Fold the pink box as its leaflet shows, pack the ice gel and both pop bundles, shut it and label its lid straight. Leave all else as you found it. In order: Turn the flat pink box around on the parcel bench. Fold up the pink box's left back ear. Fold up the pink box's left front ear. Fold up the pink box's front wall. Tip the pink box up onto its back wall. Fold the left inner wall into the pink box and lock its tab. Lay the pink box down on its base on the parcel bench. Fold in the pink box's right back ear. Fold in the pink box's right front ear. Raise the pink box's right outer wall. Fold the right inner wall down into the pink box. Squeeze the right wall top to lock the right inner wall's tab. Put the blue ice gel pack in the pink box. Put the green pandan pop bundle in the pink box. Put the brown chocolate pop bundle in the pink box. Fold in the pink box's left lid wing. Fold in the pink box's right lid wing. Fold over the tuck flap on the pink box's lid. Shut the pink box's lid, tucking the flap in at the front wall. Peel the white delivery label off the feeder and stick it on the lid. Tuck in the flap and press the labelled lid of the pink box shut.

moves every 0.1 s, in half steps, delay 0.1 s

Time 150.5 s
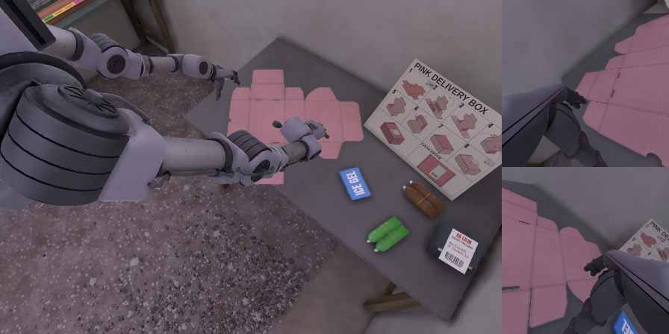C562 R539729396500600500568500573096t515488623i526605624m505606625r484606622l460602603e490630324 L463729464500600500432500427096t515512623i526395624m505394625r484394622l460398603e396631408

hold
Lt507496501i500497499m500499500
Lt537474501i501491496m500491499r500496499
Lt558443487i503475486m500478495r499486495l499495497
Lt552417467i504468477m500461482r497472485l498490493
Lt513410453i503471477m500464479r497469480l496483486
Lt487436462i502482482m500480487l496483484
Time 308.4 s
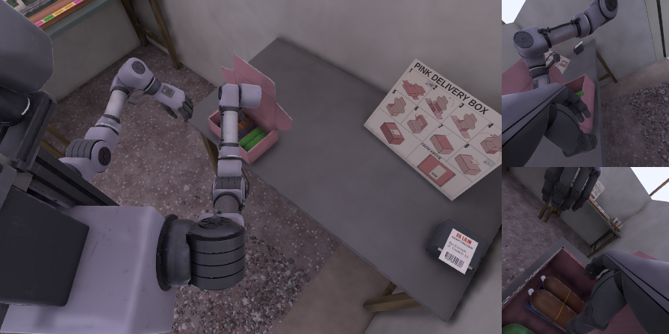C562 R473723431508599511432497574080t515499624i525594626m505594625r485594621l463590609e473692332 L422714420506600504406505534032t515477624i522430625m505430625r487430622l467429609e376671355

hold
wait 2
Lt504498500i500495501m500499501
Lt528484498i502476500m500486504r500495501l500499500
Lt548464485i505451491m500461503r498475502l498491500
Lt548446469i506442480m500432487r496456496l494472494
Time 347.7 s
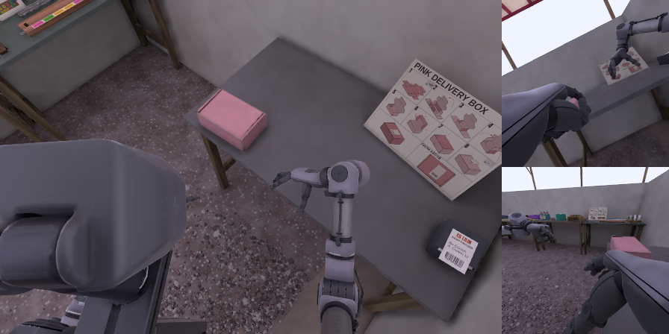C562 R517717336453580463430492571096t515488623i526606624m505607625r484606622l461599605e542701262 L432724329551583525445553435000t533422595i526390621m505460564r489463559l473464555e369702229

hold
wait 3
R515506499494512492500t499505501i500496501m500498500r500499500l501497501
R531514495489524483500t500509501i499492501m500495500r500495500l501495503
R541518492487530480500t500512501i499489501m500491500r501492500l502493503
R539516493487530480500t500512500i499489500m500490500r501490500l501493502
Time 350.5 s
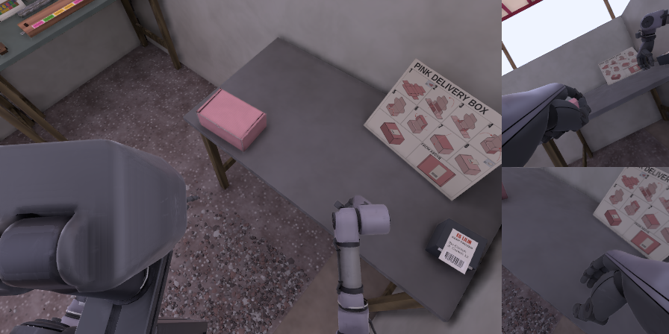C562 R565731323472596494561522576037t515521624i523573625m505573625r487574622l466574609e549708230 L432724329551583525445553435000t533422595i526390621m505460564r489463559l473464555e369702229

R542506477508534485500
R544504477509534484500
R543504475509534484500
R545504474509532484500
R545504474511532483500
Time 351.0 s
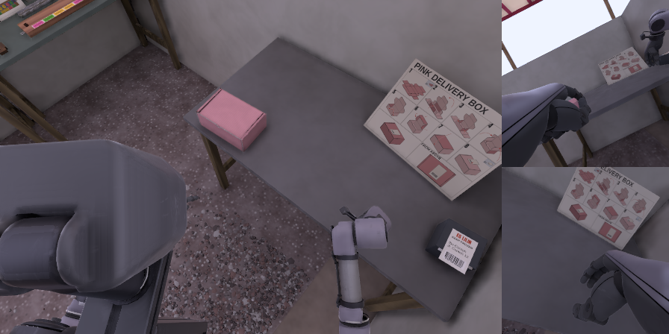C562 R578732316488599509585506553037t515521624i523573625m505573625r487574622l466574609e549708221 L432724329551583525445553435000t533422595i526390621m505460564r489463559l473464555e369702229

R548504470513532482500
R547504468514530479500
R546502467516528478500
R546500467516524475500
R548500463515522474500
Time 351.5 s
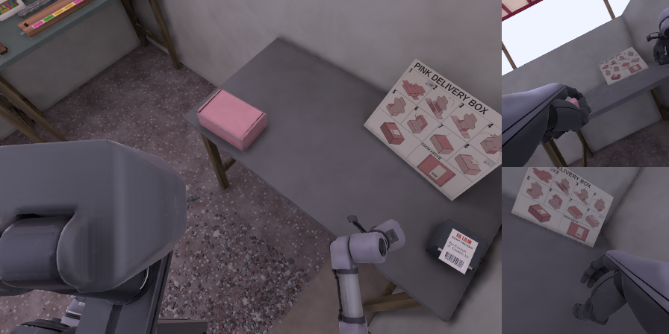C562 R591733308511597523595483528037t515521624i523573625m505573625r487574622l466574609e550707210 L432724329551583525445553435000t533422595i526390621m505460564r489463559l473464555e369702229

R550500462515520472500
R549500460516518471500
R550500458514514467500
R550500458513508466500
R550500458513502464500
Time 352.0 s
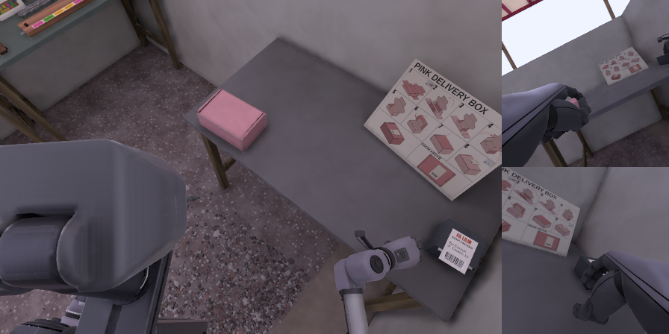C562 R603732299537588530590458512037t515521624i523573625m505573625r487574622l466574609e554702199 L432724329551583525445553435000t533422595i526390621m505460564r489463559l473464555e369702229

R547498457510498463500
R544498459505494463500
R540500461504488464500
R539502463500484466500
R538502464497482468500
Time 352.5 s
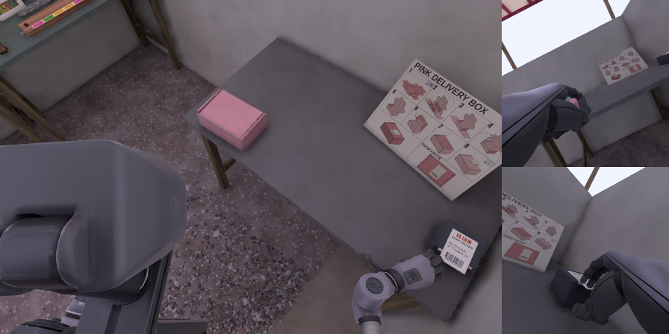C562 R614732289561570538571431514037t515521624i523573625m505573625r487574622l466574609e562694189 L431723331550583525445553435000t533422595i526390621m505460564r489463559l473464555e369702229

R511498492500500500500
L510506493
R510498493
hold
R509498491
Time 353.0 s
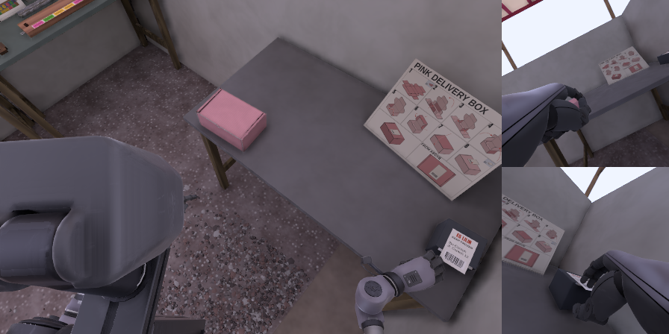C562 R614732289561570538571431513037t515521624i523573625m505573625r487574622l466574609e562694189 L431724330550583525445553435000t533422595i526390621m505460564r489463559l473464555e370703229

R506498494
R502498499
R496498502
R491498505
hold
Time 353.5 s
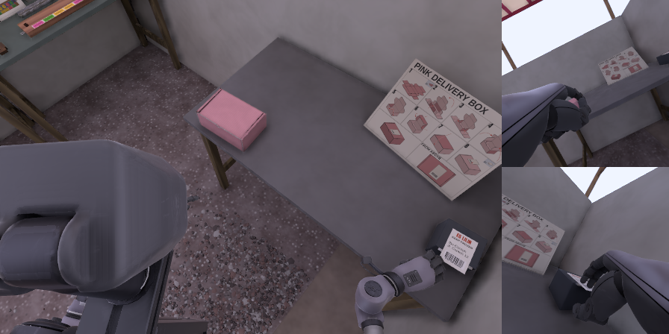C562 R614732289561570538571431514037t515521624i523573625m505573625r487574622l466574609e560696190 L433724329551583525445553435000t533422595i526390621m505460564r489463559l473464555e370703228

R496500505
hold
L500500500
hold
hold
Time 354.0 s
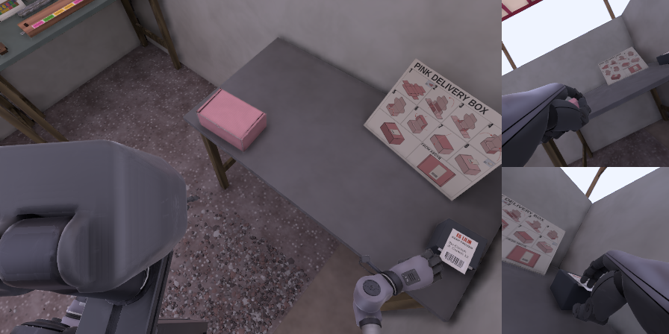C562 R613732290561570538571431514037t515521624i523573625m505573625r487574622l466574609e560696190 L432724329551583525445553435000t533422595i526390621m505460564r489463559l473464555e370703229

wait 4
R499500503 B500500499
R498500505500498500500 B501501497
R496500509 B502502494
R496500514500496500500 B502503491
R495500516500496500500 B503503489
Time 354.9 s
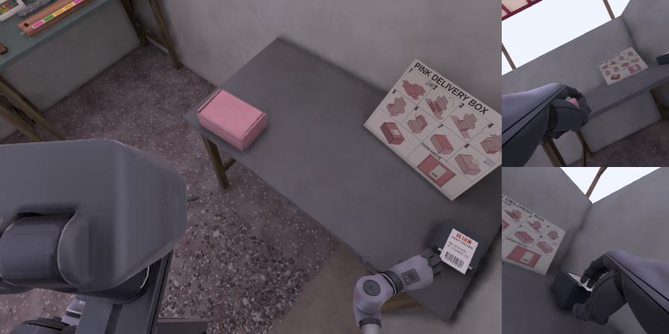C562 R613732290561570538571431514037t515521624i523573625m505573625r487574622l466574609e558697190 L433724330551583524445553436000t533422595i526390621m505460564r489463559l473464555e369703231

R493500517500494500500 B504503487
R492500523500494500500 B504504485
R492500527500494500500 B504505483
R489502526500492500500 B505506481
R487500527500492500500 B506506479
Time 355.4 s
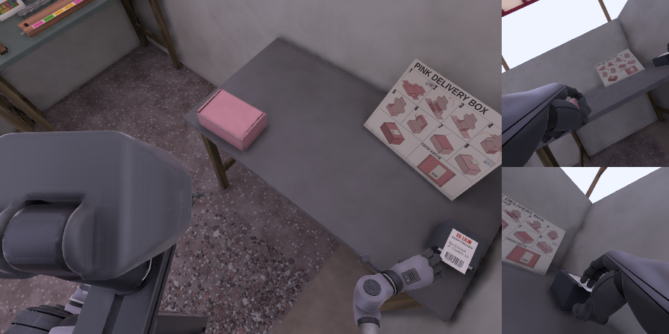C562 R613732291561570538571431514037t515521624i523573625m505573625r487574622l466574609e553699191 L437724334552583521441553439000t533422595i526390621m505460564r489463559l473464555e368703239

R490498532500492500500 B506506478
R491500534500490500500 B506506477
R488502533500490500500 B507507476
R486500533500490500500 B507507475
R486498537500490500500 B507507476
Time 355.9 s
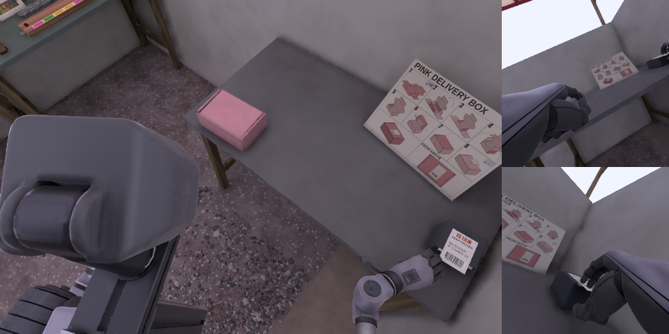C562 R614732290561570537571431514037t515521624i523573625m505573625r487574622l466574609e546701192 L444724339554583517436553444000t533422595i526390621m505460564r489463559l473464555e367703250

R489500535500490500500 B507507476
R490500532501490502500 B507507476
R488500533501490502500 B506507476
R487500532500490500500 B506507477
R489500531500492500500 B506506478
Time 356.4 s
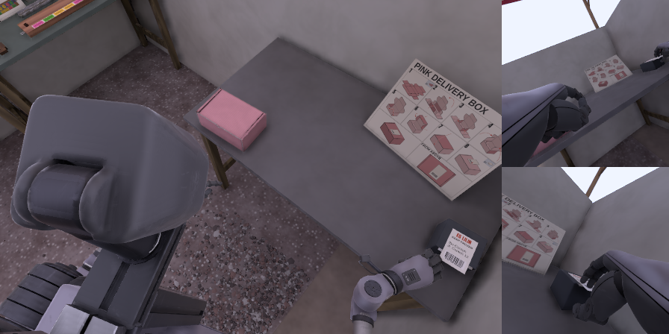C562 R613732290561570538571431514037t515521624i523573625m505573625r487574622l466574609e539704193 L452724345555583512431553450000t533422595i526390621m505460564r489463559l473464555e367703263

R490500528502492499500 B506506480
R492500527502492499500 B505505482
R492502523500494500500 B504505483
R492500520500494500500 B504504485
R493498517 B503504487
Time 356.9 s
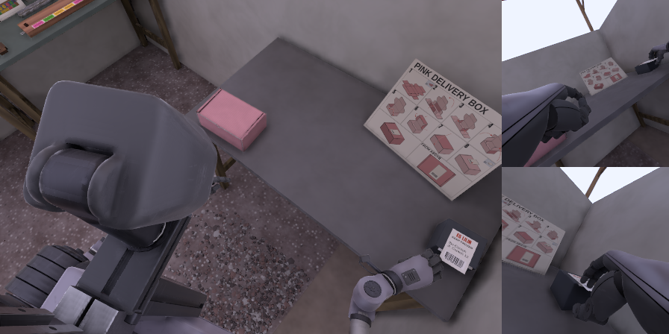C562 R613732290561570538571431513037t515521624i523573625m505573625r487574622l466574609e533705195 L458724349556583508428553455000t533422595i526390621m505460564r489463559l473464555e367703272

R496498514500496500500 B503503490
R497500511 B502502493
R498502505500498500500 B502501495
R500500504
hold
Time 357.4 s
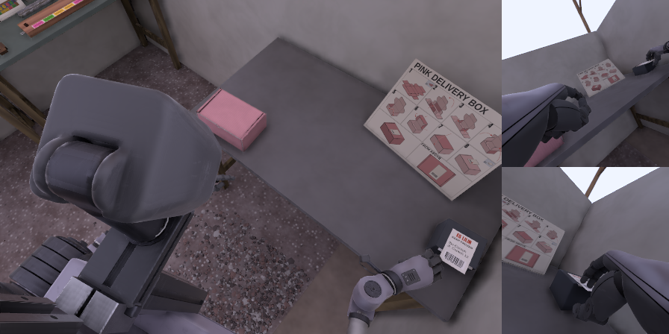C562 R614732290561570538571431513037t515521624i523573625m505573625r487574622l466574609e532706196 L460724350556583507427553457000t533422595i526390621m505460564r489463559l473464555e368703275

hold
R501500497499500498500
R514500488496500488500
R529502473491502480500
R536504465489502474500
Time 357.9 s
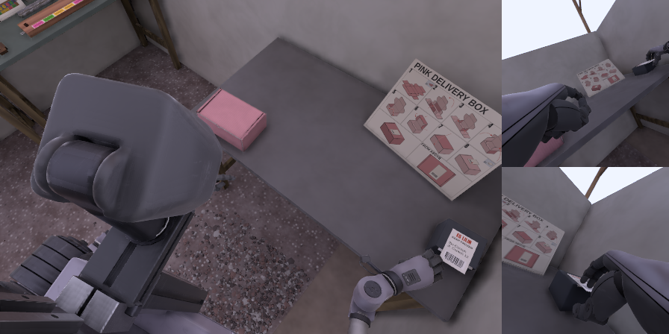C562 R616732289565567536567427514037t515521624i523573625m505573625r487574622l466574609e534705195 L460724350556583507427553457000t533422595i526390621m505460564r489463559l473464555e368703275

R536504465490502473500
R537504467490502473500
R536504470491502475500
R522502482493502483500
R508500494
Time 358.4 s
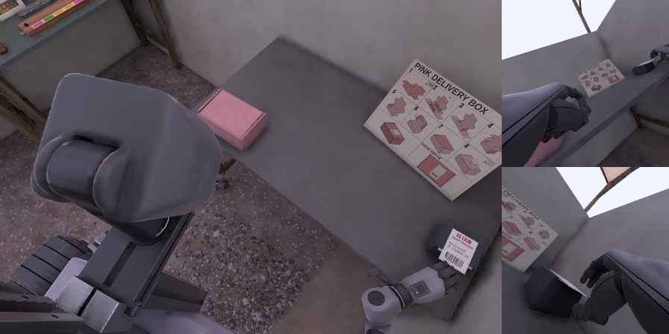C562 R625732280579554529549416521037t515521624i523573625m505573625r487574622l466574609e541701192 L460724350556583507427553457000t533422595i526390621m505460564r489463559l473464555e368703275

hold
hold
R514502509
R525504516
R532504522
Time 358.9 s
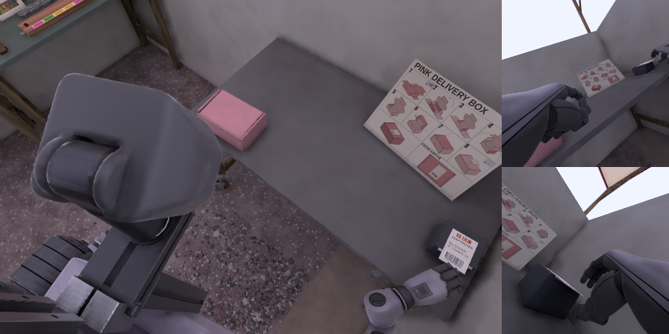C562 R627732280580553528548415521037t515521624i523573625m505573625r487574622l466574609e542702195 L460724350556583507427553457000t533422595i526390621m505460564r489463559l473464555e368703275

R533504523
R532504522
R528504519
R517502511
hold
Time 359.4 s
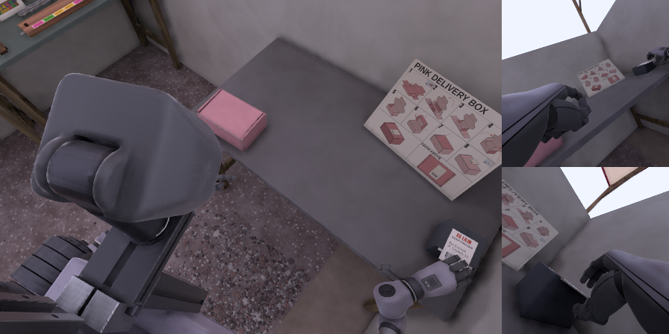C562 R635733285580553528548415521037t515521624i523573625m505573625r487574622l466574609e546702202 L460724350556583507427553457000t533422595i526390621m505460564r489463559l473464555e368703275

R500500500
Rt500502500i500498500m500499500r500498500l500498500
Rt500505500i500495500m500495500r501494500l501495500
Rl501495500
Rt500505500i500495500m500495500r501494500l501495500
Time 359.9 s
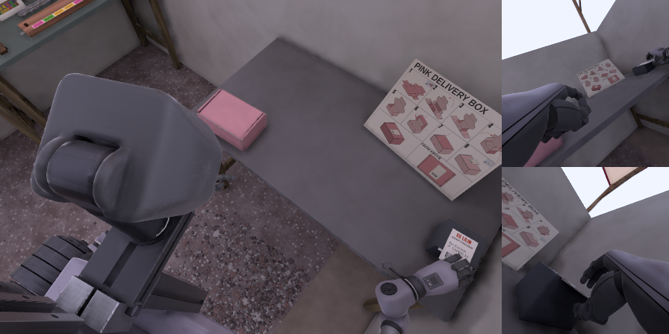C562 R636733286580553528549415521032t515523624i523570625m505571625r487570622l467571609e546702202 L460724350556583507427553457000t533422595i526390621m505460564r489463559l473464555e368703275

Rt500504500i500495500m500495500r501494500l501495500
Rt500504500i500495500m500495500r501494500l501495500
Rt500504500i500495500m500495500r501494500l501495500
Rt500505500i500495500m500495500r501494499l501495500
Ri500495500m500495500r501494499l501496500
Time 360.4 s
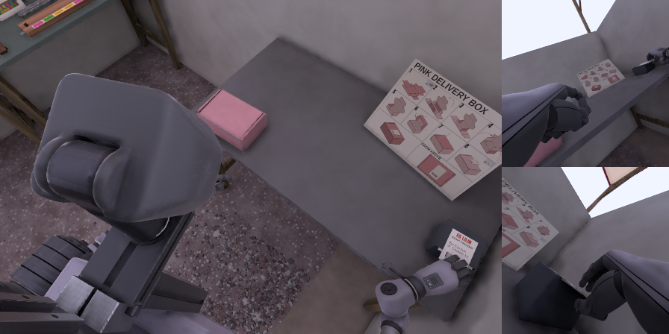C562 R636733286580553528549415521017t515530624i522562625m505562625r488560622l469563609e546702202 L460724350556583507427553457000t533422595i526390621m505460564r489463559l473464555e368703275

Rt500505500i500495500m500495500r501494500l501495500
Rt500505500i500495500m500495500l501495500
Rt500505500i499495500m500495500r500495500l501495500
Rt500505500i499495500m500495500r500496500l501495500
Rt500505500i500499500m500495500l501495500
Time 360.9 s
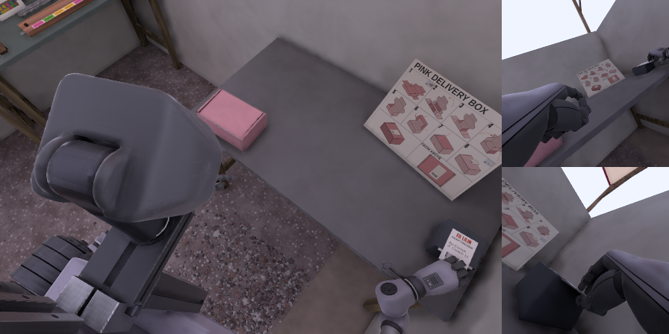C562 R636733286580553528548415521004t515537625i521556626m505555626r489552622l470556609e546702202 L460724350556583507427553457000t533422595i526390621m505460564r489463559l473464555e368703275

R500502500t500506500m500500499
Rt500504499i500496499m500498499r500498500l501497500
Rt501509497i499492498m500496498r500496500l501496500
Rr500497499
hold
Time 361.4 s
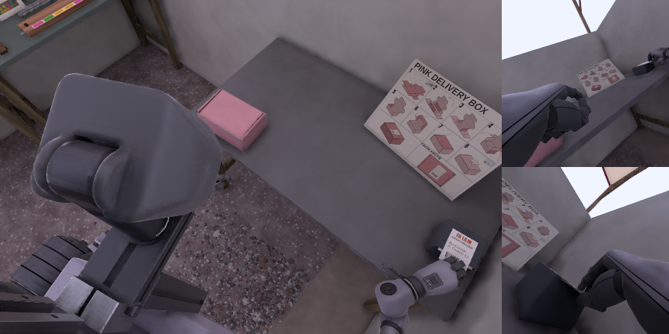C562 R635733286580553528548415521003t515537625i521555626m505555626r489551622l471551610e546702202 L460724350556583507427553457000t533422595i526390621m505460564r489463559l473464555e368703275

Rt501509497i500495498r500497499
Rr500498499
Rt501509497i500494498
R500500500t501510497r500498499
R500480500t501511496i499493497
R500458500t502513496i499492497m500496498
R497446499503500496500t502513495i499493497
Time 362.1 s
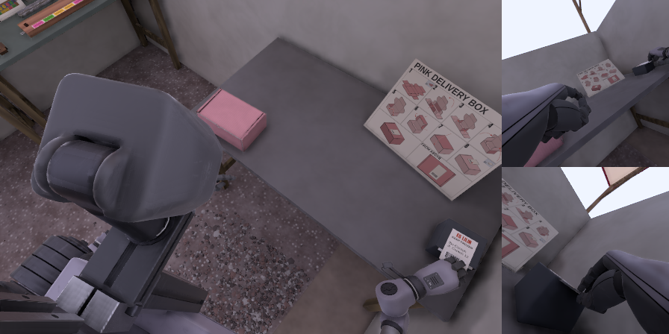C562 R636729286580553528548415521000t515541624i521552625m505553625r489549622l472549609e547701200 L460724350556583507427553457000t533422595i526390621m505460564r489463559l473464555e368703275

R495446498504502491500t501511496i499493497m500496498
R490448498508502485500t501511496i499492497r500499500
R485450497512502480500
R478452493513500477500
R474454493513500477500
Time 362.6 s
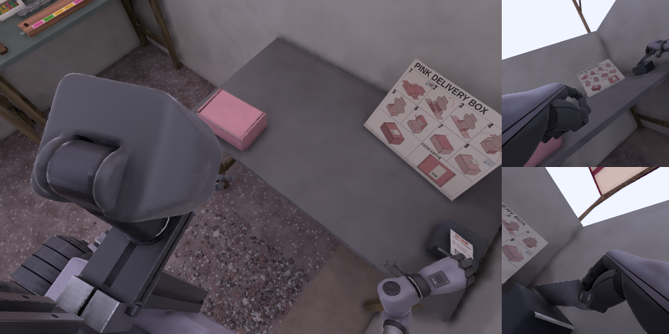C562 R633716285586541530538409515000t515542624i521552625m505553625r489548621l472549609e547700196 L460724350556583507427553457000t533422595i526390621m505460564r489463559l473464555e368703275

R474454493513502477500
R472458494512502480500
R482476496507500487500
hold
hold
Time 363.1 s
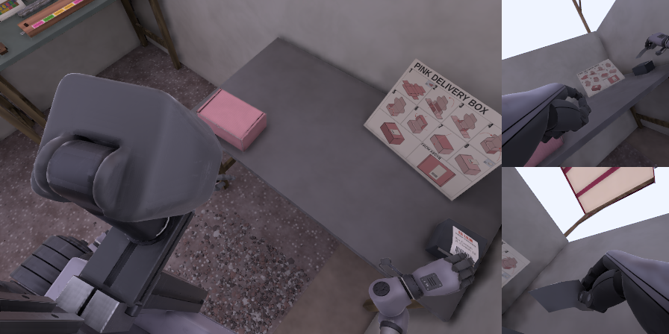C562 R627706284591524533523403507000t515542624i521552625m505553625r489548621l472549609e546700195 L460724350556583507427553457000t533422595i526390621m505460564r489463559l473464555e368703275

hold
hold
B502504506
B505512517
B509522531
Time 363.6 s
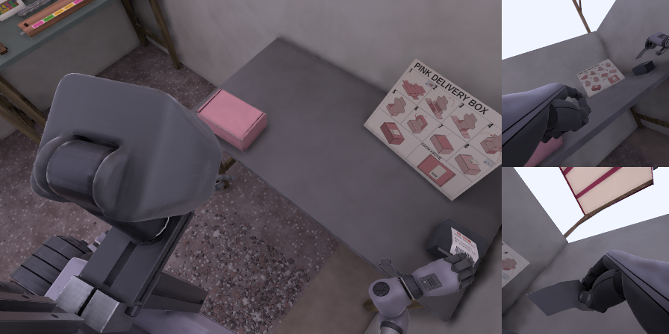C562 R627706286591524534523403508000t515542624i521552625m505553625r489548621l472549609e546700198 L459724350556583507428553456000t533422595i526390621m505460564r489463559l473464555e366703275

B512532544
B514539555
B516545563
B518551571
B519554575
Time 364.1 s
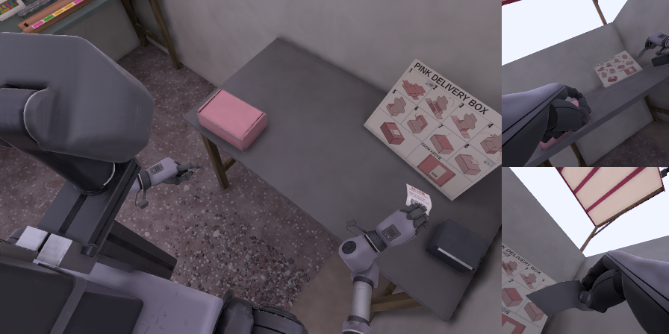C562 R595706337582524552521403512000t515542624i521552625m505553625r489548621l472549609e535700233 L418724365553583519438553442000t533422595i526390621m505460564r489463559l473464555e344702272

B519556578
B519557579
R500500496500500500500 B519557578
B519554575
B517549568
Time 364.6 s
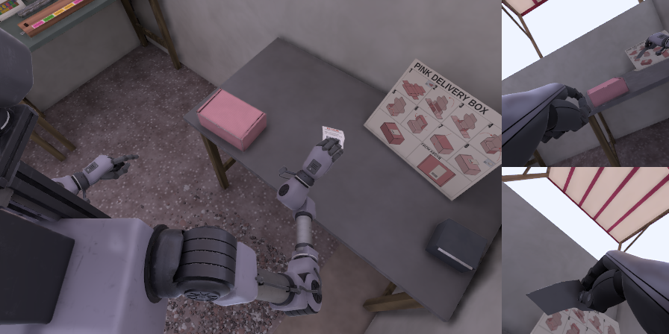C562 R537706393565524573517403517000t515542624i521552625m505553625r489548621l472549609e509700276 L359724370546583533457553427000t533422595i526390621m505460564r489463559l473464555e315703260

B515543561
B513537552
R502500499 B511529541
B508520528
B505510516
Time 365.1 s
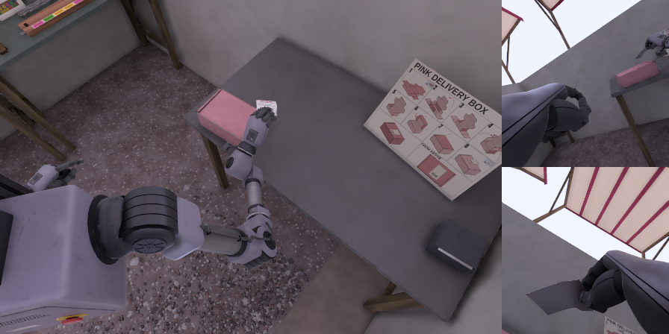C562 R497706417552524582514403520000t515542624i521552625m505553625r489548621l472549609e488700298 L325724365540583540470553421000t533422595i526390621m505460564r489463559l473464555e299703248

hold
hold
Rt502510496i499491496m500495498r500499499
hold
hold
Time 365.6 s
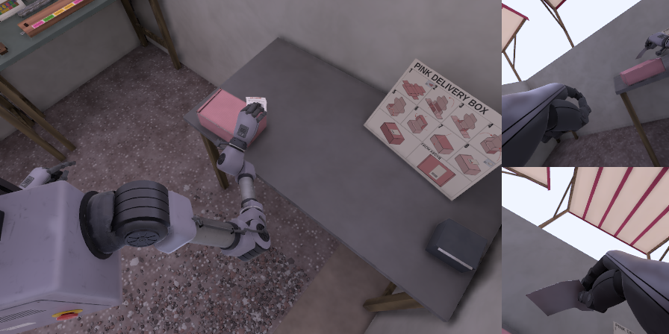C562 R494706419550524583513403520000t515541624i521552625m505553625r489547621l472549609e487700299 L323724364539583541471553420000t533422595i526390621m505460564r489463559l473464555e299703248

hold
hold
R487506505507506512500
R474512511514512526500
R463516515518514534500
